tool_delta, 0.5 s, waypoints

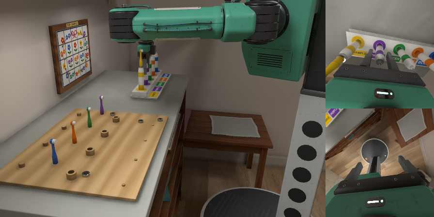R 312 90 1351, 0 100 0, 53 0 85, 110. L -73 331 1276, 0 100 1, 17 0 99, 42. Base. Camera 426, 1 38 93, 100 -2 0

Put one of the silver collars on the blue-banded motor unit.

R500500500 L527495452500500500500 B500500500
